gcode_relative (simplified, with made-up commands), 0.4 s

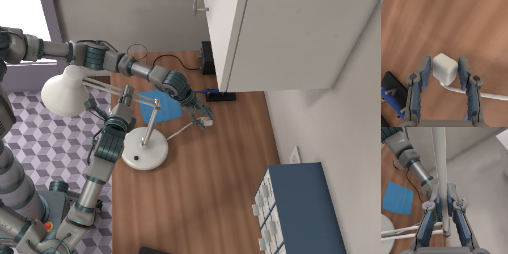R 478 68 353, 12 98 -16, 53 7 84, 7. L 741 177 58, 57 -13 -81, -69 -61 -39, 41. Base. Camera 610 -753 1463, 4 54 -84, 100 3 7

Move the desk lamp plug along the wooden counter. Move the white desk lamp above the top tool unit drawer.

T1 G91 G1 X-1.1 Y2.1 Z0.2 A0.0 B0.0 C0.0 S0.7
T2 G91 G1 X-0.4 Y1.6 Z0.6 A-0.1 B0.1 C0.0 S33.0
M100 (base) 3.2 -2.3 0.1
